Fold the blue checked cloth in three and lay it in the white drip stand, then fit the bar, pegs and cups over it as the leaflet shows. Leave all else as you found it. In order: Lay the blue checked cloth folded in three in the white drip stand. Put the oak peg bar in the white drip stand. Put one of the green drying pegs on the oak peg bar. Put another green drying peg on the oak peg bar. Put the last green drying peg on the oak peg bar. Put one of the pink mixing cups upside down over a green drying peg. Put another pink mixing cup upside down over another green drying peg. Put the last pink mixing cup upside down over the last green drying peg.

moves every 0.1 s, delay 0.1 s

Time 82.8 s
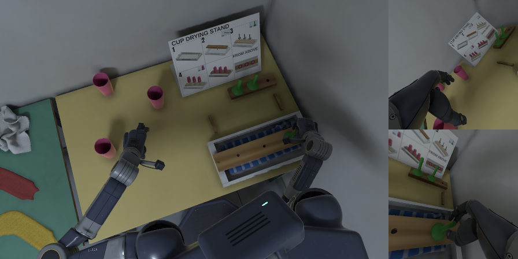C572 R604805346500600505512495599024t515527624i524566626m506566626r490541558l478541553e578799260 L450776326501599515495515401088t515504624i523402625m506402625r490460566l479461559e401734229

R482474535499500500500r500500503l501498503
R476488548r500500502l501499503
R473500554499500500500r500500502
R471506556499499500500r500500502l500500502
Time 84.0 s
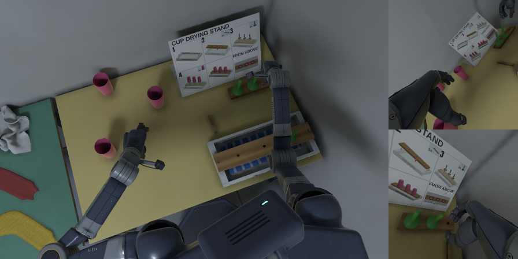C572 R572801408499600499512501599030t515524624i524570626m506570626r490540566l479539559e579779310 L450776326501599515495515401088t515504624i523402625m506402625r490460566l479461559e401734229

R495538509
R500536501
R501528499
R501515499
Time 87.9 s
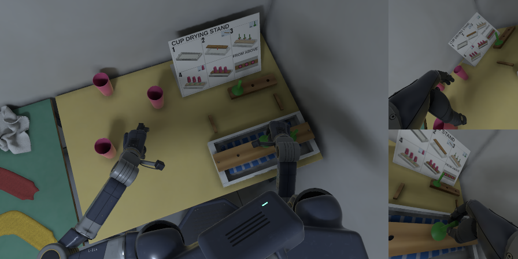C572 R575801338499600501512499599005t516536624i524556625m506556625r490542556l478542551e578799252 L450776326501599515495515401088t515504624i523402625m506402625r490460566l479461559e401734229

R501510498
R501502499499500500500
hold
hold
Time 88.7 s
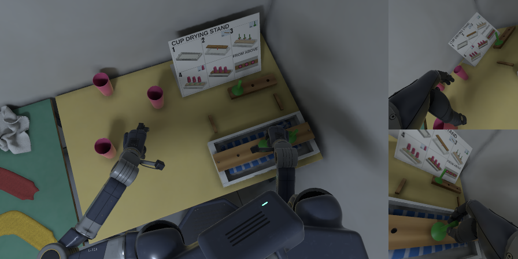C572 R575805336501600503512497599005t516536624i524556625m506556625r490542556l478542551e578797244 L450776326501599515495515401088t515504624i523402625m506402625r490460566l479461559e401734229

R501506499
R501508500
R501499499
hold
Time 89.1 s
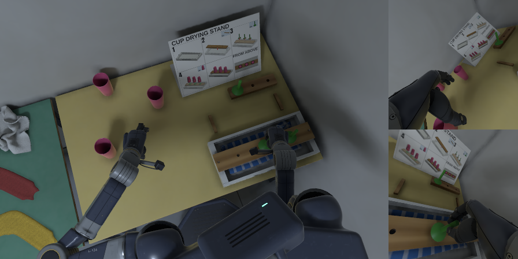C572 R575806336502600505512495599005t516536624i524556625m506555624r490542556l478542551e578797242 L450776326501599515495515401088t515504624i523402625m506402625r490460566l479461559e401734229

hold
hold
Rm499495498r499501500
R501500499
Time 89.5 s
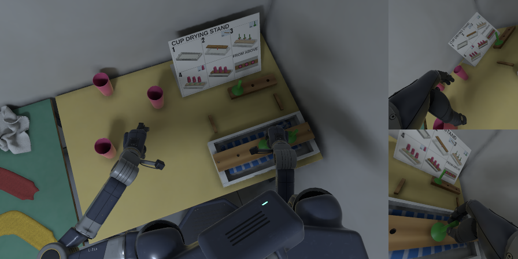C572 R575805336502600504511496599005t516536624i524556625m506555625r490542556l478542551e578797243 L450776326501599515495515401088t515504624i523402625m506402625r490460566l479461559e401734229

hold
Rt500511496i499494498
Rt500509497i499495498m501497499
hold
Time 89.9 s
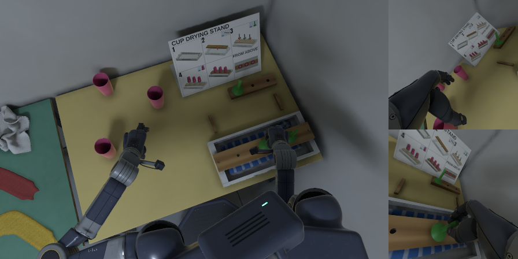C572 R575805336502600504512496599005t516536624i524556625m505555625r489543556l478542551e578797243 L450776326501599515495515401088t515504624i523402625m506402625r490460566l479461559e401734229

hold
Ri499495499
hold
R501501499
Rt500510497i498494498m499496499
Rt500511497
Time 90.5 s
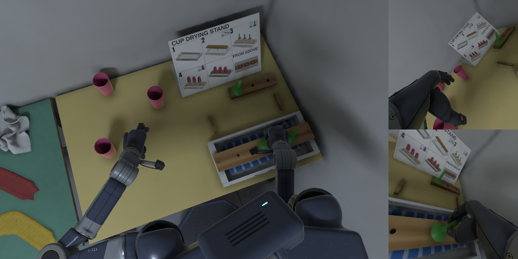C572 R575805336502600504512495599005t515536624i524556625m506556625r489543556l478542551e578797242 L450776326501599515495515401088t515504624i523402625m506402625r490460566l479461559e401734229

Rt501512496i498493497m500495498
Rt501514495m500494497
R502501500501500500500
R502501499502500499500m500495498
R501501498503500499500t501513496
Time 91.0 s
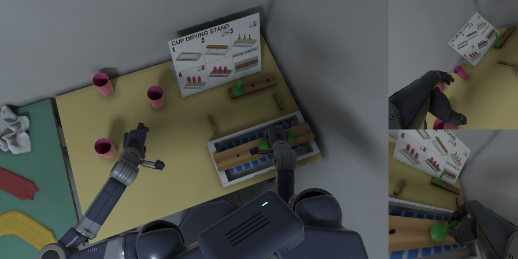C572 R575805336502600505512494599005t515536624i523556625m506555625r489543556l478542551e578797242 L450776326501599515495515401088t515504624i523402625m506402625r490460566l479461559e401734229

R501503499503500500500
R501506499
R501508499
R501500500
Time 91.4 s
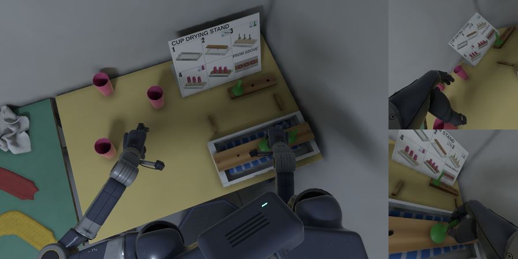C572 R575806336503600509512491599005t515536624i523556625m506556625r489543556l478542551e578796239 L450776326501599515495515401088t515504624i523402625m506402625r490460566l479461559e401734229

R501499499
hold
hold
hold
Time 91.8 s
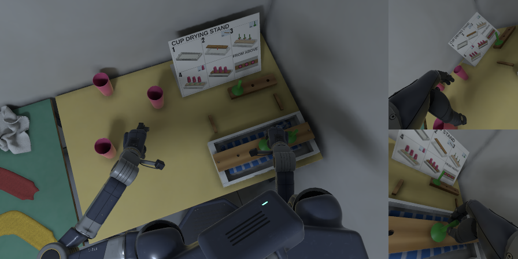C572 R575806336503600508512492599005t515536624i524556625m506556625r489543556l478542551e578796239 L450776326501599515495515401088t515504624i523402625m506402625r490460566l479461559e401734229

R501499499
R501499499
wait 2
R501499499
hold
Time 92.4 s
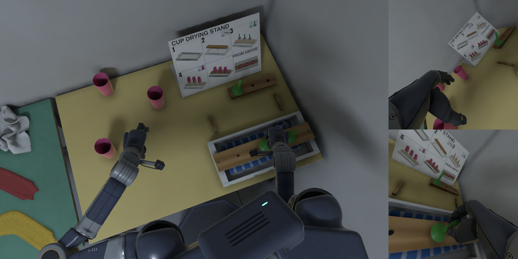C572 R575806336503600508512491599005t515536624i524556625m506556625r489543556l478542551e578796239 L450776326501599515495515401088t515504624i523402625m506402625r490460566l479461559e401734229

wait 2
R501500500
R501500501
R501501500
R501504499
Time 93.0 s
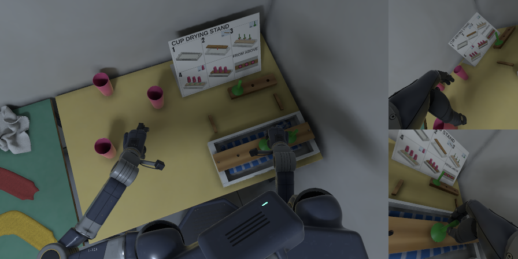C572 R575805336503600508512491599005t515536624i524556625m506556625r489543556l478542551e578796239 L450776326501599515495515401088t515504624i523402625m506402625r490460566l479461559e401734229

R501506499
R501505499
R501505499
R500505499
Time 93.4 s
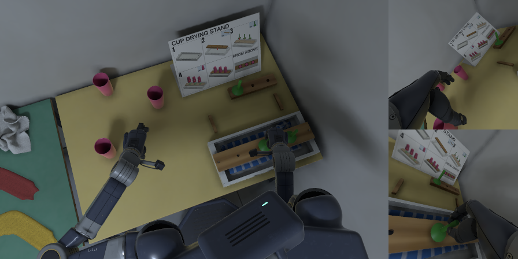C572 R575808336503600508512491599005t515536624i524556625m506556625r489543556l478542551e578796238 L450776326501599515495515401088t515504624i523402625m506402625r490460566l479461559e401734229

R500505500
R501503500
hold
R501501499
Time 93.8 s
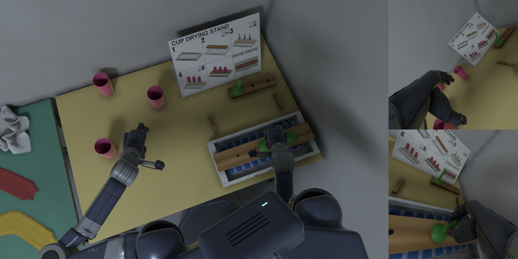C572 R575809336503600508512491599005t515536624i524556625m506556625r489543556l478542551e578796237 L450776326501599515495515401088t515504624i523402625m506402625r490460566l479461559e401734229

hold
Rt501509497i499494498m500495498
R501500499t500503499i500498499m500498499
R501499499t500499500i500501500m500501500
Rt500498500i500503500m500503500
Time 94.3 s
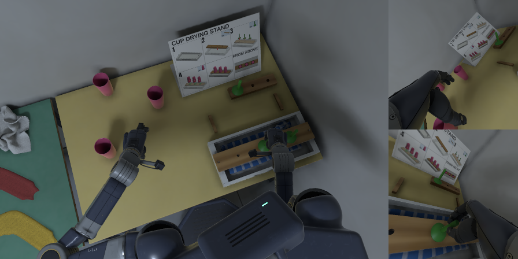C572 R575809336503600508512491599006t515535624i524556625m506556625r489543556l478542551e578796237 L450776326501599515495515401088t515504624i523402625m506402625r490460566l479461559e401734229

R501498500t500497500i500504500m500504500
R501495499t500496500i500504500m500504500
R501492499t500491500i500510500m500511500r500498503l500498504
R501483499r501497504l500499503
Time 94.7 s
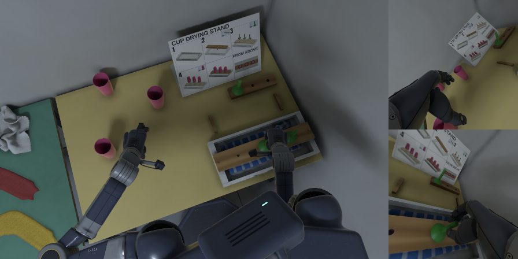C572 R575808336503600508512492599014t515532624i524561625m506560625r489543556l478542551e578796238 L450776326501599515495515401088t515504624i523402625m506402625r490460566l479461559e401734229

R500472502r500498506l501498506
R496464512l501499504
R492464525499500500500r500500502l500500503
R486480542498500501500r500500502l500500502
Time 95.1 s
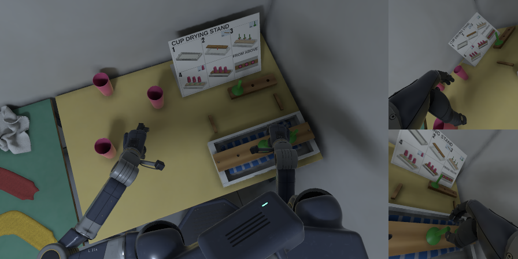C572 R574797338503600509512491599030t515524624i524569625m506570625r490540562l479539557e579798249 L450776326501599515495515401088t515504624i523402625m506402625r490460566l479461559e401734229

R481498556498500501500r500500502
R479507561498500501500r500500502
R479508562498500501500r500500502l501500501
R479509561
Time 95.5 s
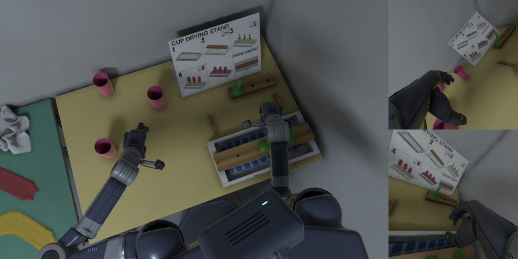C572 R567794361502600505512495599030t515524624i524569625m506570625r490540565l478539559e578797277 L450776326501599515495515401088t515504624i523402625m506402625r490460566l479461559e401734229

R479509561499500501500
R479509562499500501500
R479510561499500501500
R481516555500500501500
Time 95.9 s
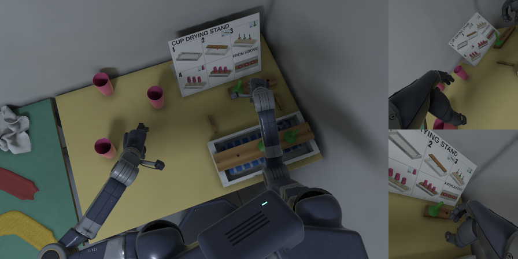C572 R557798388501600501512499599030t515524624i524569625m506570625r490540566l479539560e574788298 L450776326501599515495515401088t515504624i523402625m506402625r490460566l479461559e401734229

R484522546500500501500
R491532528
R497540512
R500538502
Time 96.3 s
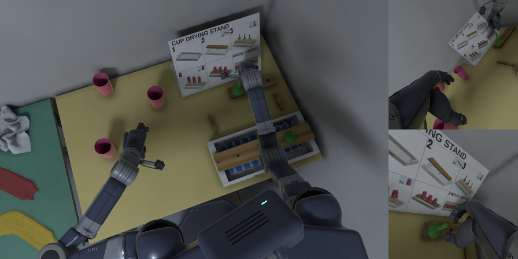C572 R550807407500600499512501599030t515524624i524569625m506570625r490540566l479539560e571778310 L450776326501599515495515401088t515504624i523402625m506402625r490460566l479461559e401734229

R501529499
R501517498
hold
hold
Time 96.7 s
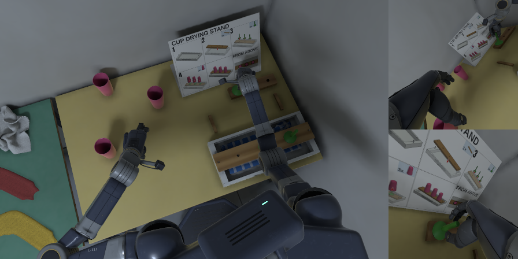C572 R550819408500600500512500599030t515524624i524569625m506570625r490540566l479539560e571780308 L450776326501599515495515401088t515504624i523402625m506402625r490460566l479461559e401734228

hold
Rt500504500i500497500m500496500
Rt500505500i500496500m500495500
Ri500496500m500495500
Rt500504500i500496500m500495500
